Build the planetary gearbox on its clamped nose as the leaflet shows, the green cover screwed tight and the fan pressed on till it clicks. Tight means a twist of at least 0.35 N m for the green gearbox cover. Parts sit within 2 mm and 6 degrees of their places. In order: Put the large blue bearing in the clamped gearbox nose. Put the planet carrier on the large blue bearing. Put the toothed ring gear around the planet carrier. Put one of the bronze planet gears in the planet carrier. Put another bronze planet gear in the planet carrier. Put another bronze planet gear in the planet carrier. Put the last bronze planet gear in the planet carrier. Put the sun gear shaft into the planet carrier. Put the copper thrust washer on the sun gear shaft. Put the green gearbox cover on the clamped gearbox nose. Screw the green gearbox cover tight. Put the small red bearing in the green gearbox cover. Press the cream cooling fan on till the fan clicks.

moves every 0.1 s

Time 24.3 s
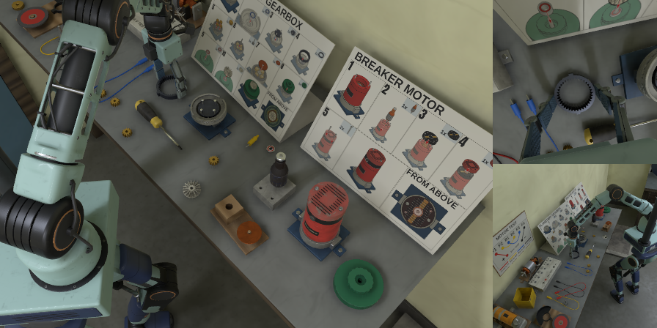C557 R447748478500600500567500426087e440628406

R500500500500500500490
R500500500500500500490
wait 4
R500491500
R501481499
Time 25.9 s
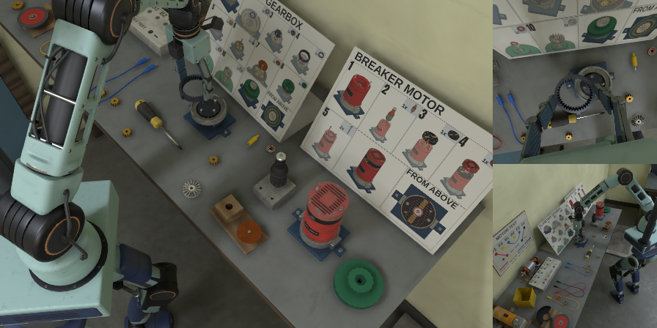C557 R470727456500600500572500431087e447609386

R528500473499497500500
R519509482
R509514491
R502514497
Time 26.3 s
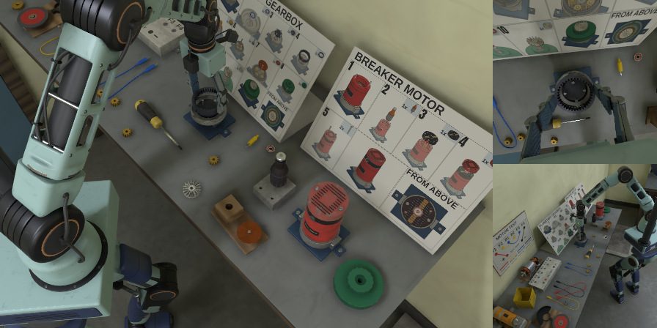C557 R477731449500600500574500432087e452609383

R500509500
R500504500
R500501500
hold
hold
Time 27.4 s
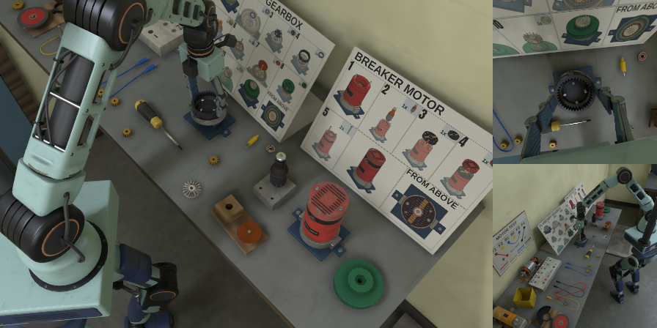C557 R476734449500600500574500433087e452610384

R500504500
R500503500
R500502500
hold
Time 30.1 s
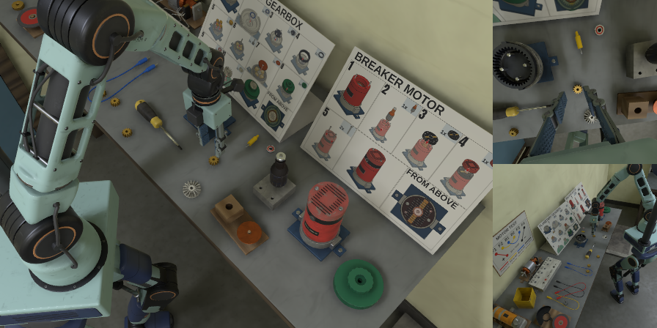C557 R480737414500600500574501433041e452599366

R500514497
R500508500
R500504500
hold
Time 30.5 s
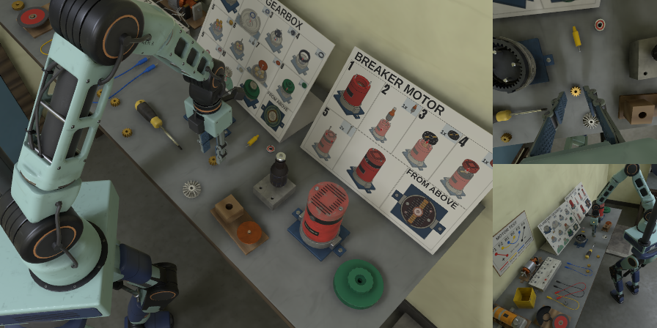C557 R480741414499600500574500433041e454601368

hold
R500500500
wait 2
R500505499500493500500
R500509498500487500500
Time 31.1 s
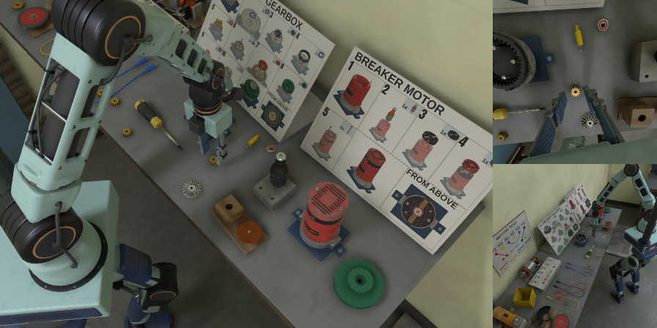C557 R480743413500600500579500439041e455601368

R501510499500488500500
R500509500500493499500
R500507500500497500500
R500504500500499500500
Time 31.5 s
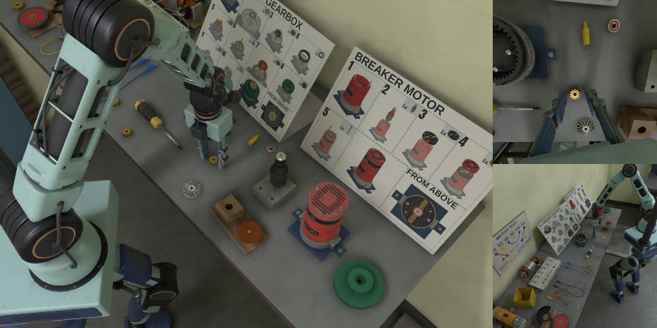C557 R480746413500600500584500446041e457603370

R500502500
hold
R500501500
R501500500500500500460
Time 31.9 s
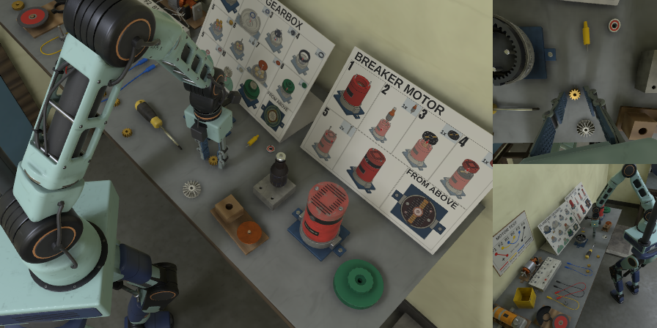C557 R480747413500600500584500446041e457604370

R500500500500500500460
R500500500500500500460
hold
hold
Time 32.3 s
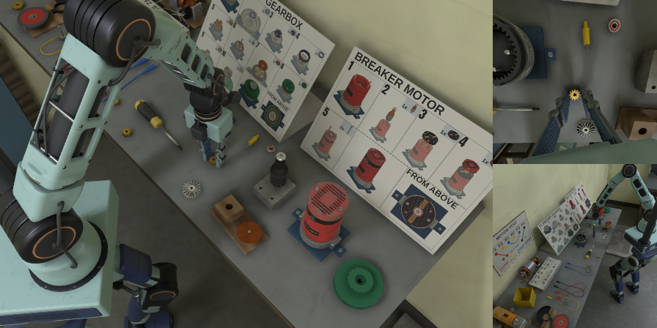C557 R480747413500600500584500446026e457604370

hold
hold
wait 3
R500491500
R500480501
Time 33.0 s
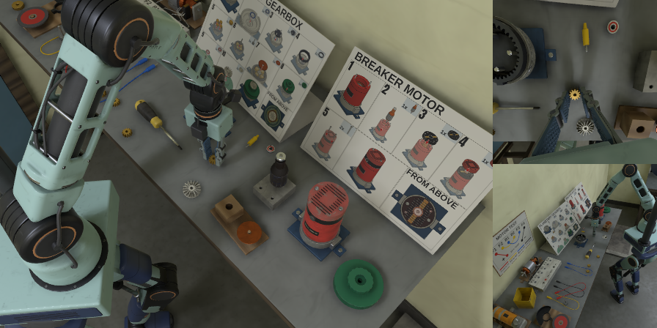C557 R480744413500600500585500447025e457603369

R500468507
R500461515
R500464528
R500471540
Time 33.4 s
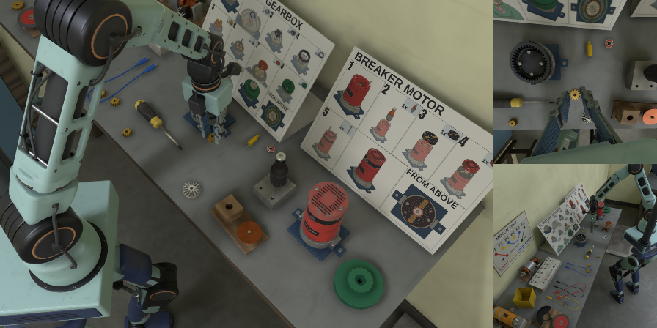C557 R480729422500600500584500446025e451598365

R500479548
R500485551
R500491551501500500500
R500496548
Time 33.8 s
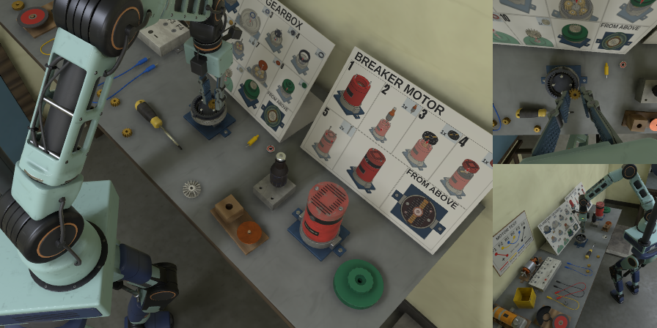C557 R481723444500600499584500446025e453604375

R500504537
R500511525
R501515513
R501514503
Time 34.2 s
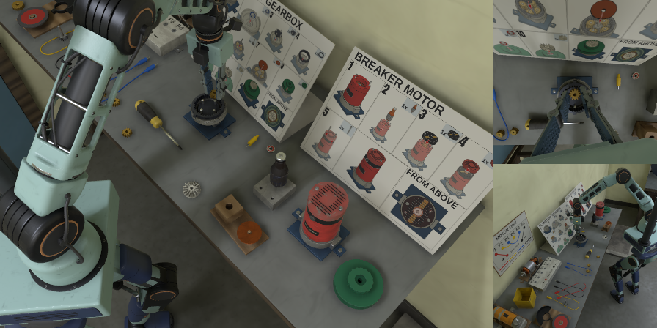C557 R481728454500600499585500447025e455611384

R500509499
R500504499
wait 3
R500500500
hold
hold
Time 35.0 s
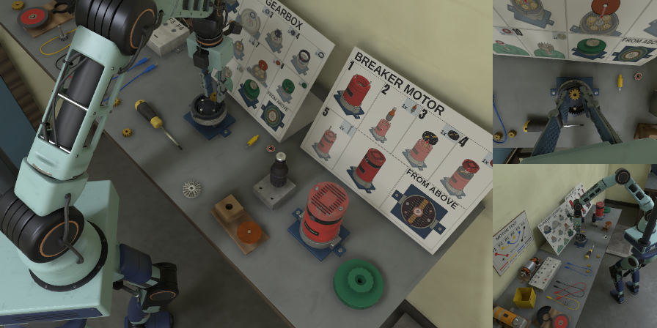C557 R481730453500600500584500446025e455612384

R499503500500499500500
R499505499
R499506499500499500500
R500505500
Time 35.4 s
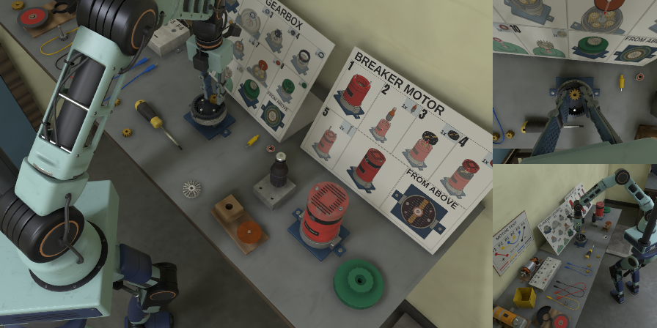C557 R480732453500600500585500448025e456612385

R500504501
R500503500
hold
hold
hold
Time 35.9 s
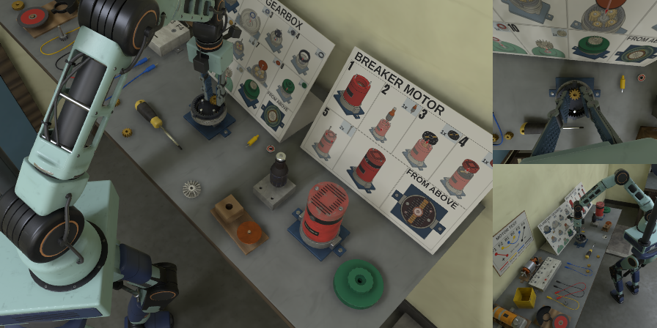C557 R480733453500600500585500448025e456613385

R500500500500500500510
R500500500500500500507
hold
hold
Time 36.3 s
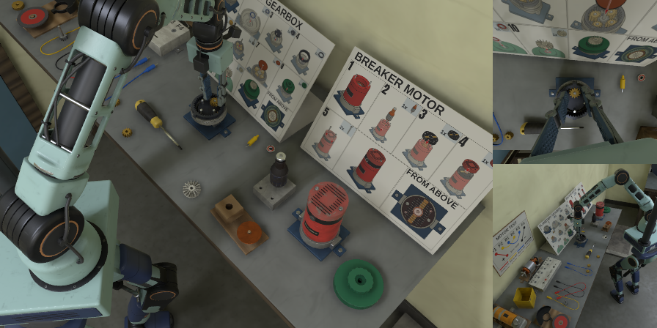C557 R480733453500600500585500448033e456613385

hold
hold
R499493500
R496485499
R483484495
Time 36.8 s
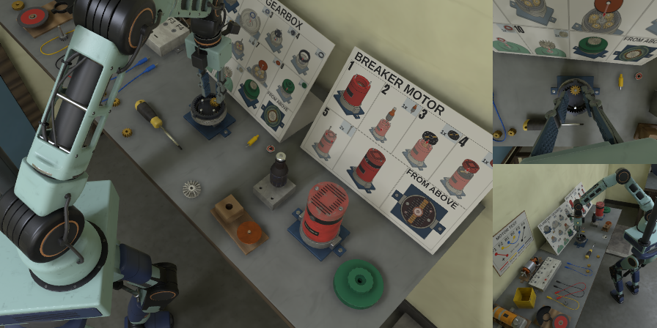C557 R479728453500600500585500448033e455611384

R468488491500500500509
R455494489
R448499487
R447504486
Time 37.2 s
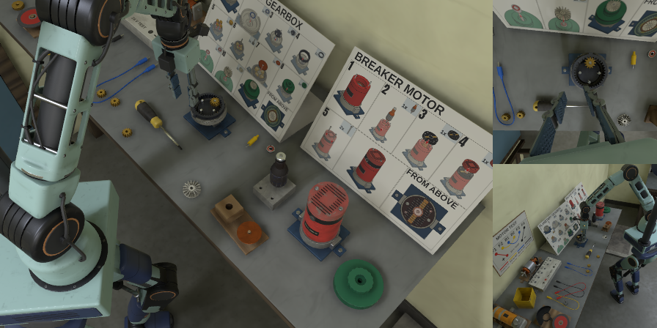C557 R459727447500600500585500448042e446604380

R447506486
R447507486
R448508486
R449511486
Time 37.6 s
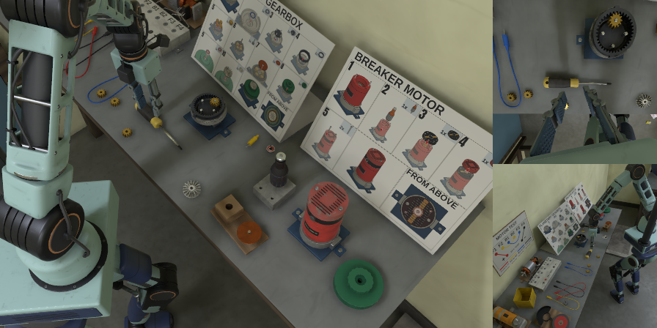C557 R436730441501600500585500448042e436599378

R452513487
R460517489
R471519492
R485519496
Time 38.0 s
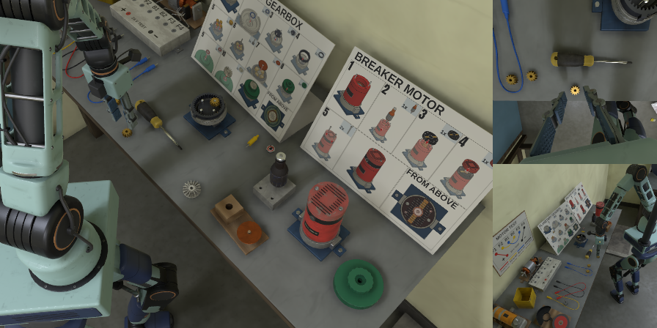C557 R421738437501600500585499448042e429599381

R496516499
R500509500
R500504500
R500501500
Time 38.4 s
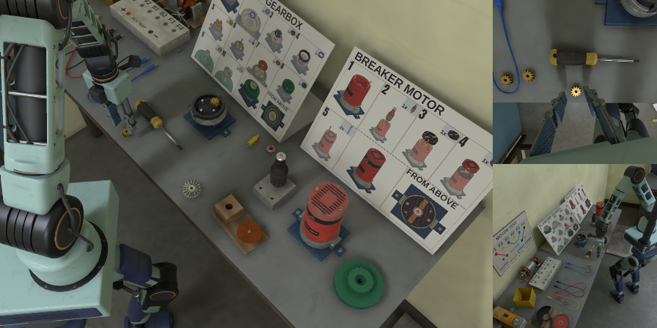C557 R420741437500600500585500448042e429602384

R500501500
hold
hold
hold
R501504499500505500500
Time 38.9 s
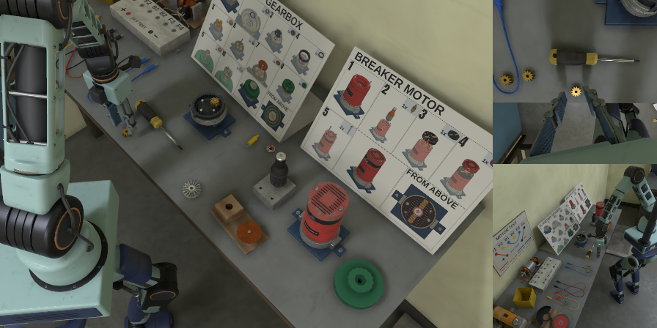C557 R420742437500600500585500447042e429602384

R501508498500509500500
R500510498500507500500
R500510498500504500500
R500507499500502500500
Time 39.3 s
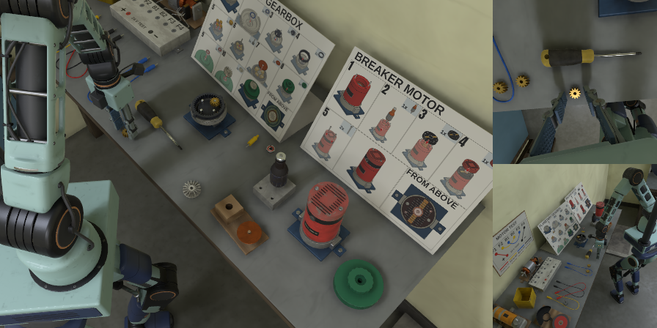C557 R420746436500600500579500439042e428603386

R501504500
R501502500
R500501500
hold
R500500500500500500460
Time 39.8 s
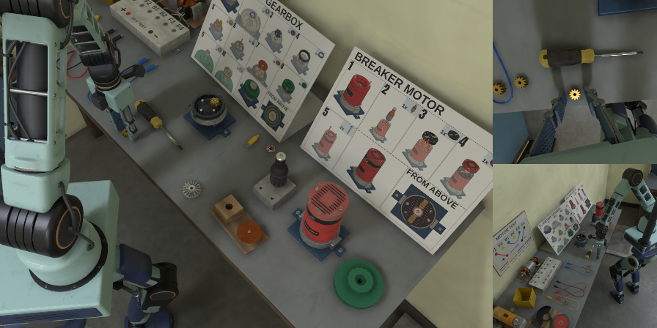C557 R421747436500600500579500439042e428604387

R500500500500500500460
R500500500500500500461
hold
hold
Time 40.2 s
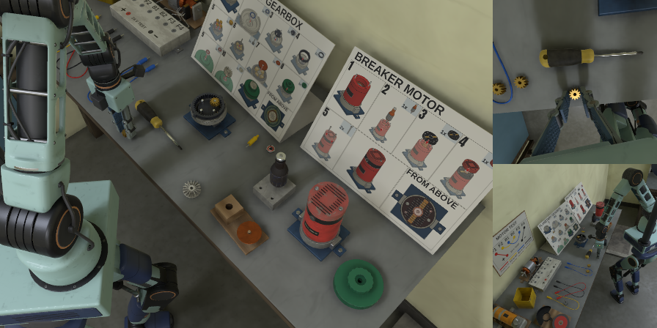C557 R421746436500600500579500439026e428604387

hold
hold
hold
R500491500
R501480500
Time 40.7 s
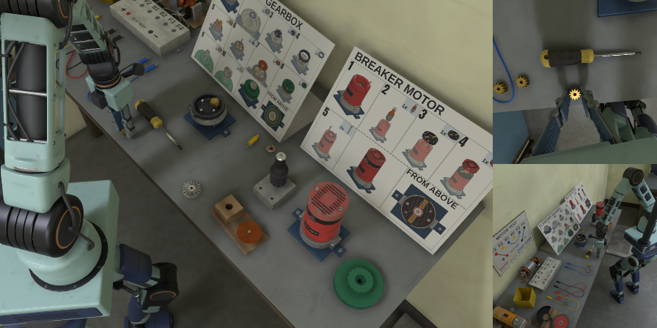C557 R421744436500600500579500439025e428603386

R507468502
R516463506500499500500
R530466510500498500500
R541474514499497500500
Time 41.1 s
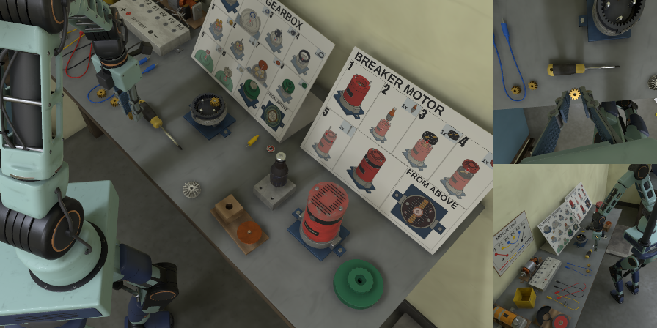C557 R430729439500600500580500441025e430597377

R547481516499497500500
R550486517500497500500
R550489517500497500500
R551491517500497499500
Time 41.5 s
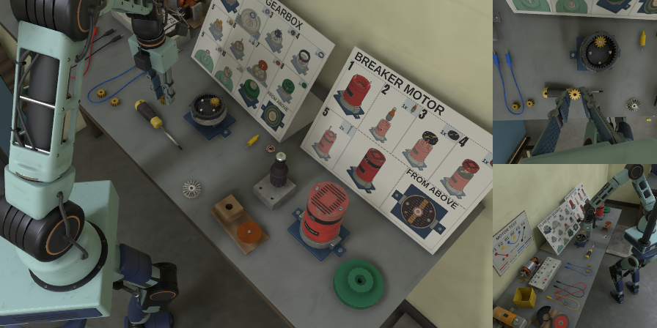C557 R452723446499600499583500444025e439600377

R551495517500497499500
R548499516501497499500
R537505513
R526511509500499499500
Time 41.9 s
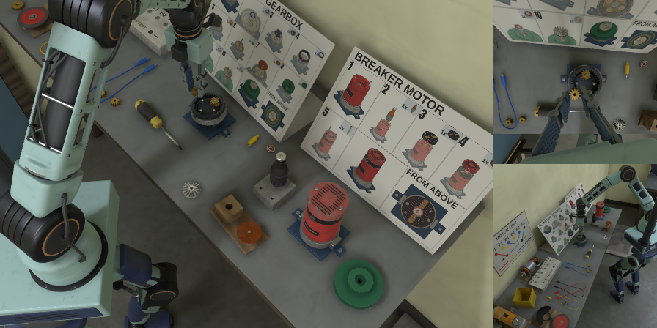C557 R470724453500600500585500447025e449606381

R513515505500499499500
R504514502
R500509500
R499504500
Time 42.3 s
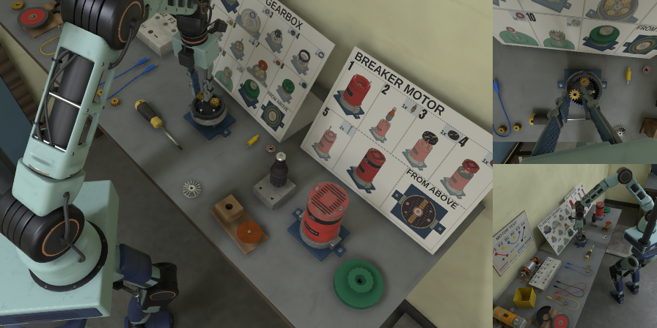C557 R472729454500600500585500448025e451609384

R500502500
hold
hold
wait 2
R499502499500501500500
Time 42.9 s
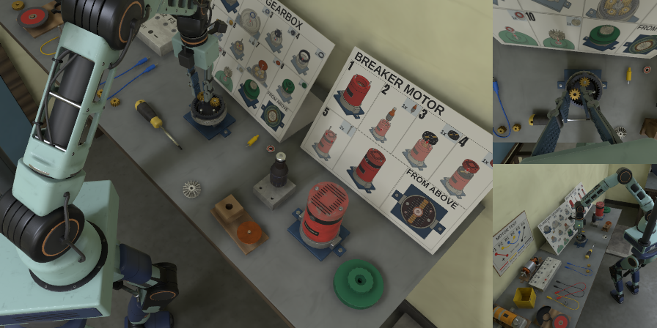C557 R472729454500600500585500448025e451610384

R498504498
R498504499500501500500
R500504500
R500504500
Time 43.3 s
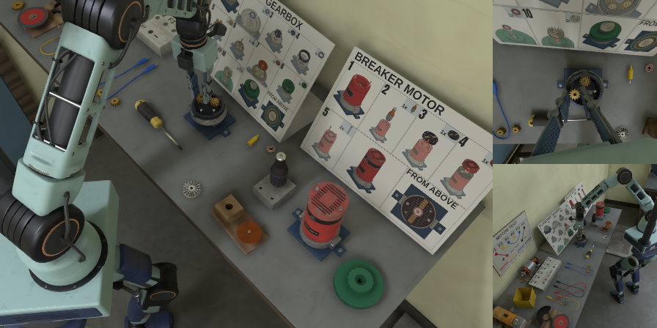C557 R472731453500600500585500447025e451610385

R500504500
R500503500
hold
R500501500
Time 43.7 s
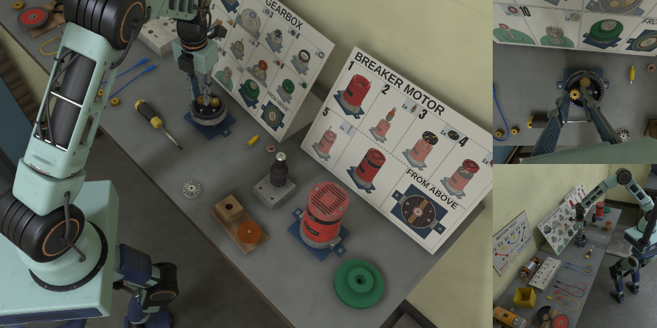C557 R472732453500600500585500447025e451611385

R500500500
hold
hold
R500500500500500500510
R500500500500500500507
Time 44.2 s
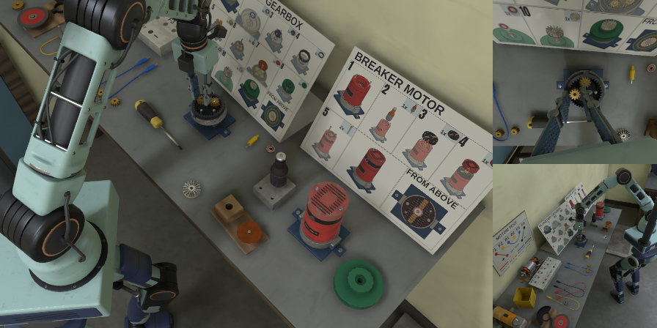C557 R472733453500600500585500447028e451611385

hold
hold
hold
hold
R500493500
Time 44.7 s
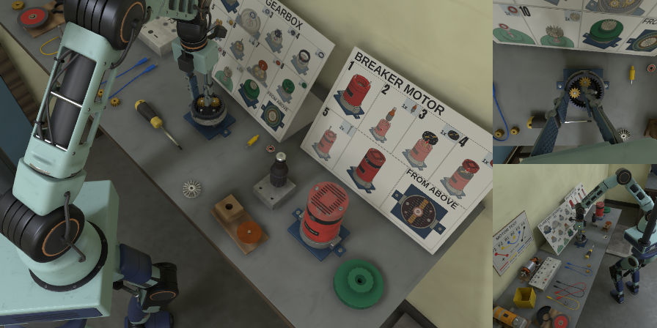C557 R472732453500600500585500447033e451611385

R497487500500499500500
R486486502500494500500
R474489504500488500509
R462493507500482500500
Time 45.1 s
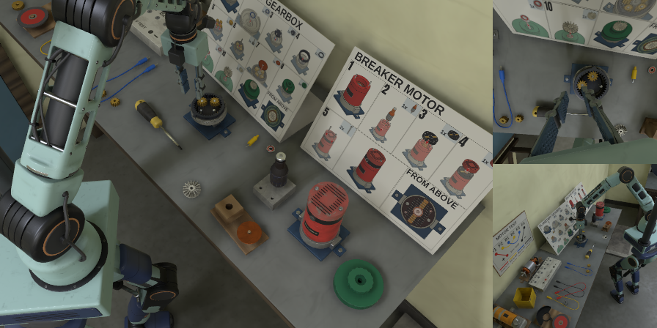C557 R464727454500600500591500458035e449608384

R452497508500477500500
R450501509500476500500
R450504509500477500500
R449506509499477501500
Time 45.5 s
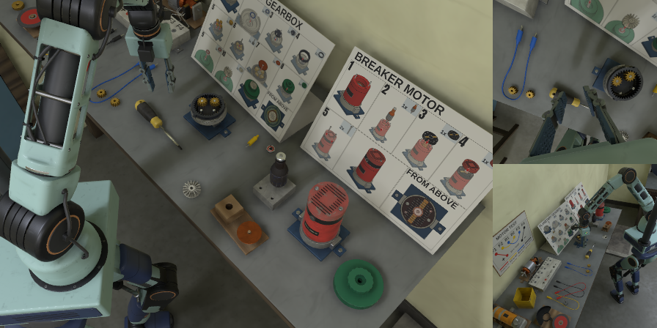C557 R442727458501600500600500492042e442607386

R449507508499476501500
R450508508500476500500
R451509508500478500500
R453511508500479500500
